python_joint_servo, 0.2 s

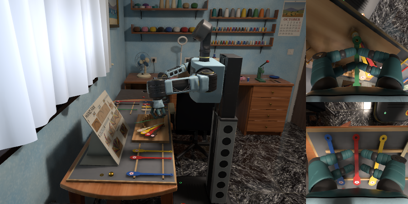R joints 98 106 -121 125 74 -72 -67, 298 -422 44, 0 0 -100, 0 100 0, 14, tips 19 -15 109, 19 15 109, -19 15 109, -19 -15 109. L joints 87 24 -103 117 86 -85 33, 325 48 86, -7 12 -99, -49 86 14, 1, tips 19 8 108, 19 -9 109, -19 -9 109, -19 8 109. Torso joints 684. Base. Camera 320 1376 662, 3 -95 -32, -100 -3 1
right.servo_j([1.706, 1.848, -2.112, 2.189, 1.293, -1.264, -1.175])
right.gripper.move(0.014)
right.move_thumb(0.019, -0.015, 0.109)
right.move_index(0.019, 0.015, 0.109)
right.move_middle(-0.019, 0.015, 0.109)
right.move_ring(-0.019, -0.015, 0.109)
left.servo_j([1.527, 0.412, -1.799, 2.034, 1.502, -1.488, 0.583])
left.gripper.move(0.001)
left.move_thumb(0.019, 0.008, 0.108)
left.move_index(0.019, -0.009, 0.109)
left.move_middle(-0.019, -0.009, 0.109)
left.move_ring(-0.019, 0.008, 0.109)
torso.move(0.684)
base.move(0.000, 0.000, 0.000)

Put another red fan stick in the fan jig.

right.move_middle(-0.019, 0.014, 0.109)
left.servo_j([1.524, 0.415, -1.804, 2.034, 1.495, -1.486, 0.572])
left.gripper.move(0.000)
left.move_thumb(0.019, 0.006, 0.107)
left.move_index(0.019, -0.004, 0.105)
left.move_middle(-0.019, -0.004, 0.106)
left.move_ring(-0.019, 0.004, 0.106)
